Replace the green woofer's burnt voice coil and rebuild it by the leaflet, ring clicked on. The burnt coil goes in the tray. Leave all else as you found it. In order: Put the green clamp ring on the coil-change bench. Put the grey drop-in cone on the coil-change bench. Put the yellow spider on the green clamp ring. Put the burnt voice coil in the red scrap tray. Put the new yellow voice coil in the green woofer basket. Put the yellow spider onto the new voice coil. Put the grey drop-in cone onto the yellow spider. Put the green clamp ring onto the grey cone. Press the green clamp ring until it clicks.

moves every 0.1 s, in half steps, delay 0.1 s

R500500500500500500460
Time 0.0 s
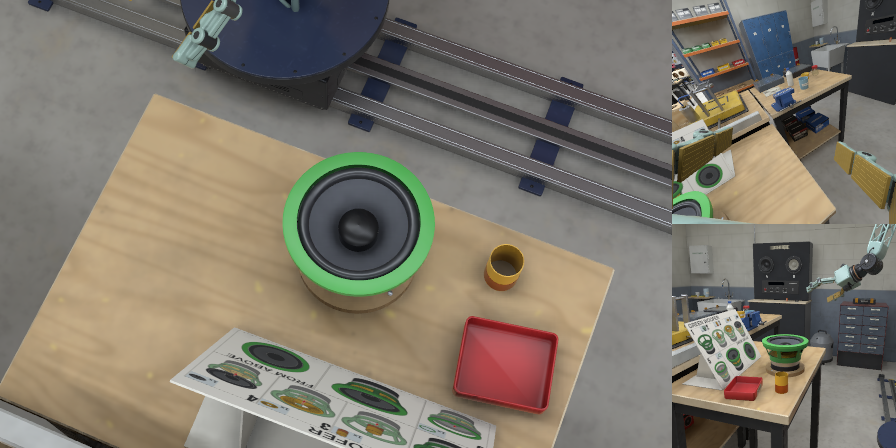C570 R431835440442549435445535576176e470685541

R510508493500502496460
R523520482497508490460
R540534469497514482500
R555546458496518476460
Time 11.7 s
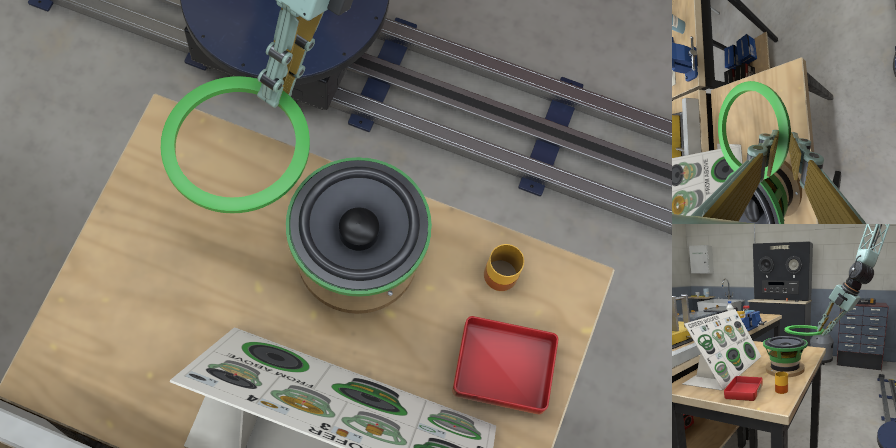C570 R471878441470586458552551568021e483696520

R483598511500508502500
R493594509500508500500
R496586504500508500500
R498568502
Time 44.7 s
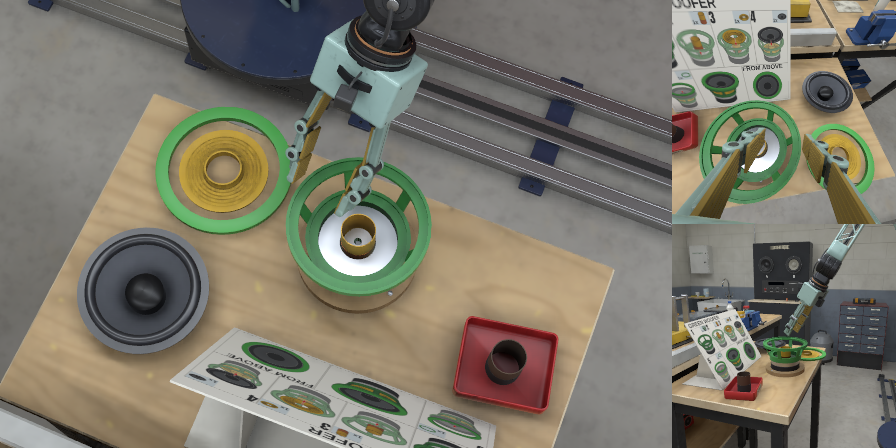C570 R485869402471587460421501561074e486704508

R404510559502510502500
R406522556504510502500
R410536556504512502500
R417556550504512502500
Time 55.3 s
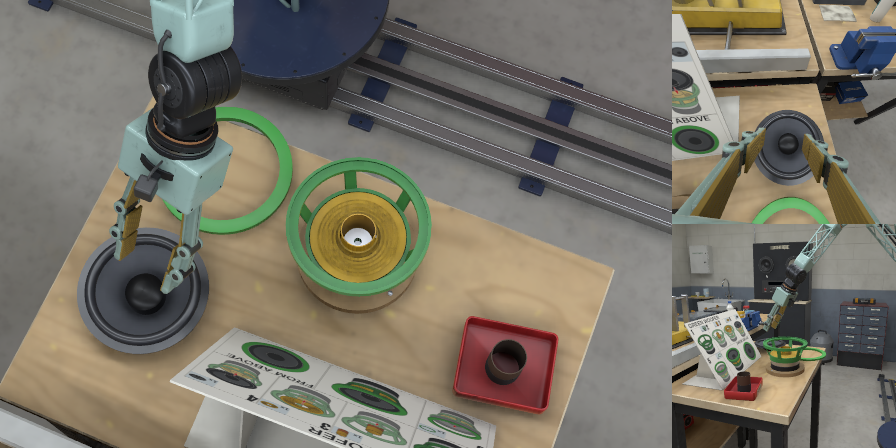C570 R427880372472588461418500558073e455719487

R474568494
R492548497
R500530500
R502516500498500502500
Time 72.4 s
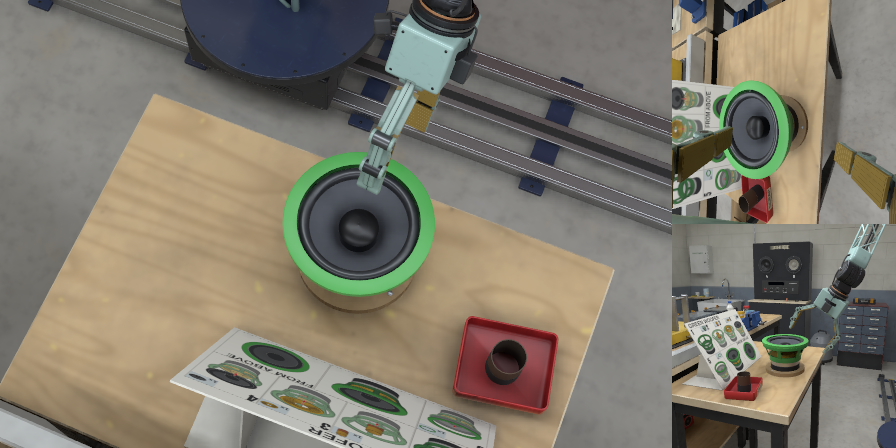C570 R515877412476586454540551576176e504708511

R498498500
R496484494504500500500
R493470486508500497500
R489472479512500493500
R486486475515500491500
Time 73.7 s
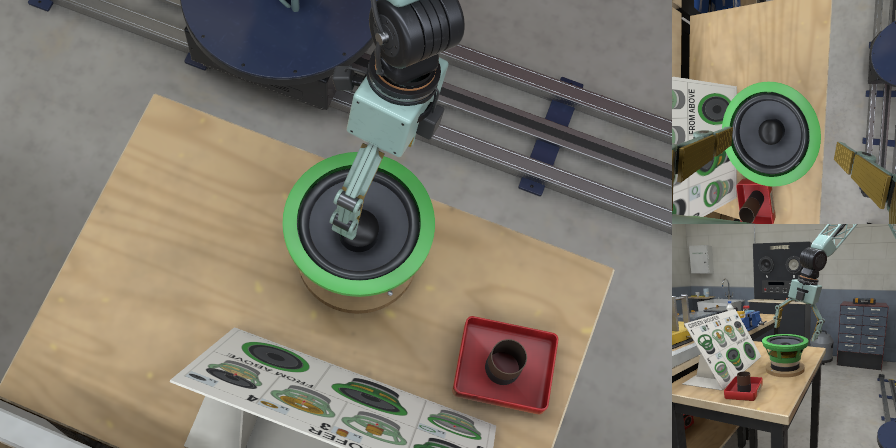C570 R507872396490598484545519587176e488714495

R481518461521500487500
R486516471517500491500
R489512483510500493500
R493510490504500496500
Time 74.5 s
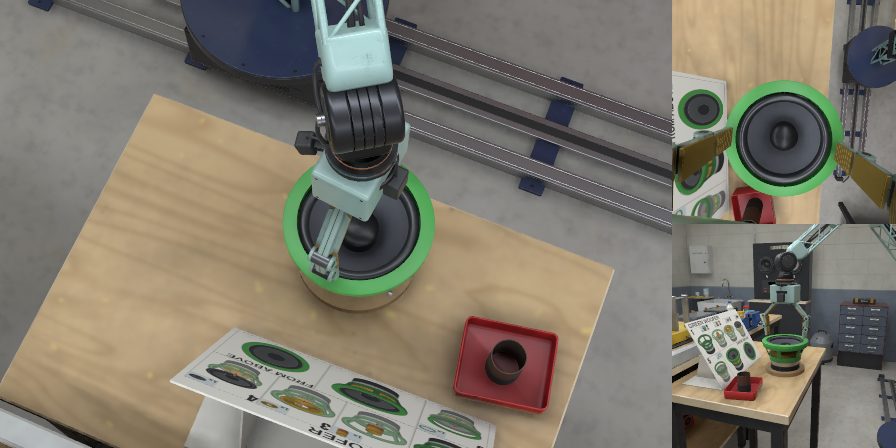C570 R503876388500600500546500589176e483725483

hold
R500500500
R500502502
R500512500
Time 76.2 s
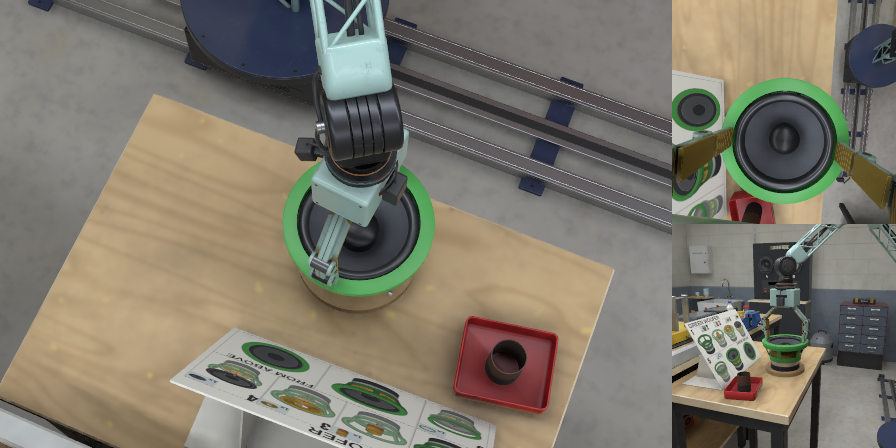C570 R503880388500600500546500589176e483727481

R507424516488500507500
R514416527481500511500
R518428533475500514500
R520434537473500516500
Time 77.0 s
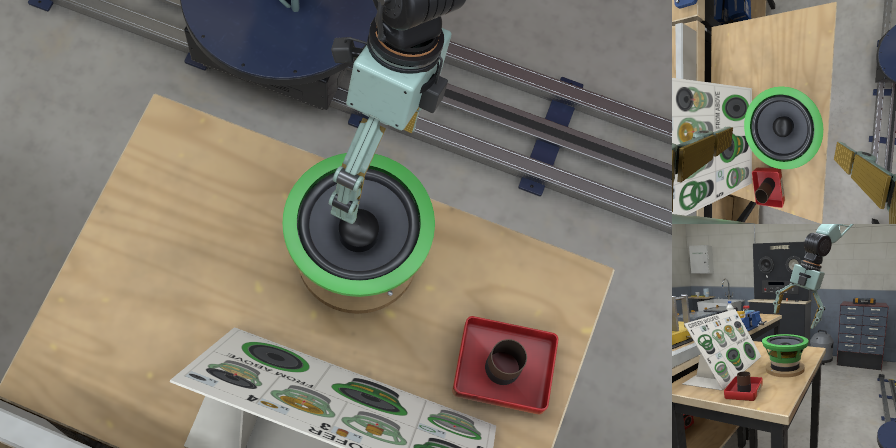C570 R508854399486595471544532584176e489702512

R511470517487500509500
R504486506
hold
R500500498502502502500
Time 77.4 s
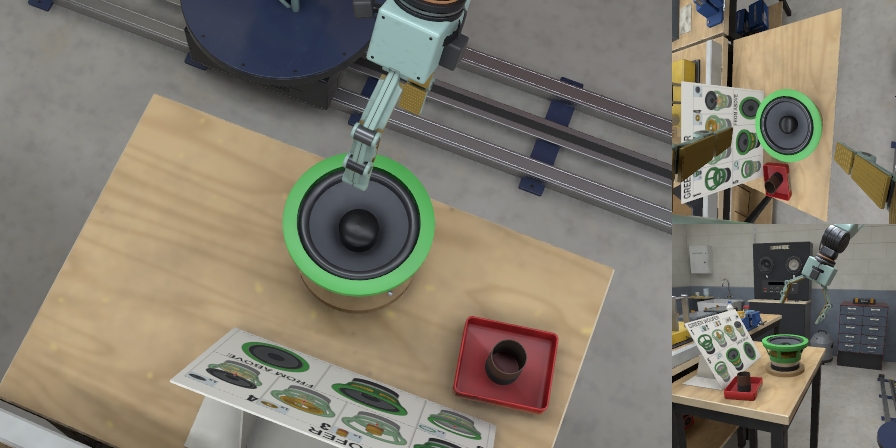C570 R511847403481590460542544580176e491697521

hold
hold
hold
hold
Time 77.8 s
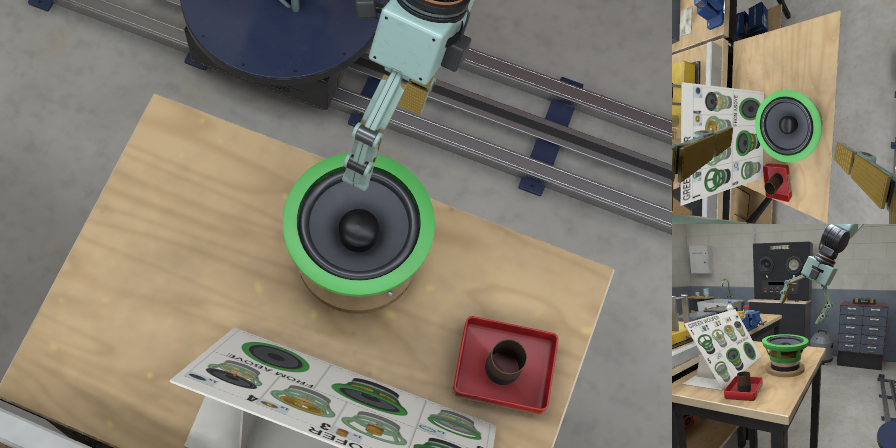C570 R511847403480590461542544580176e491698521

hold
hold
hold
hold
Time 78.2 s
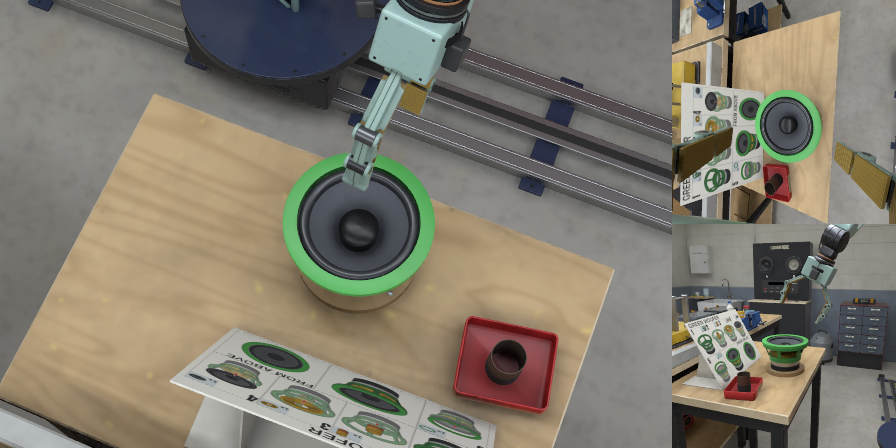C570 R511847403480590461542544580176e491698521

hold
hold
hold
hold
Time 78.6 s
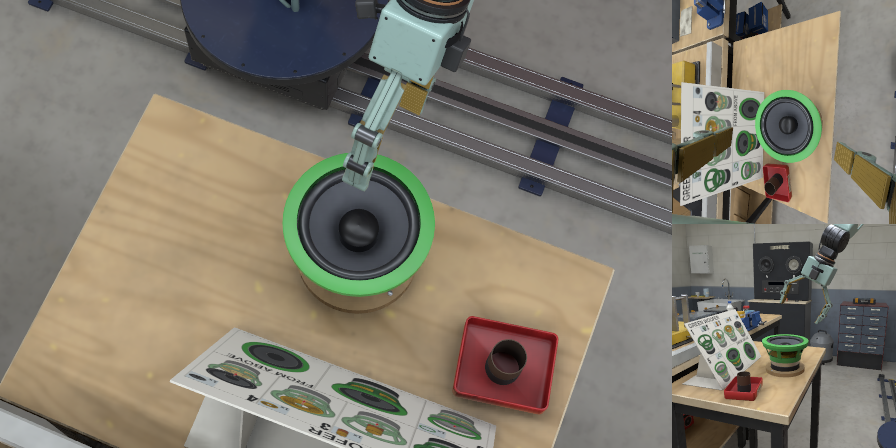C570 R511847403480590461542544580176e491698521

done
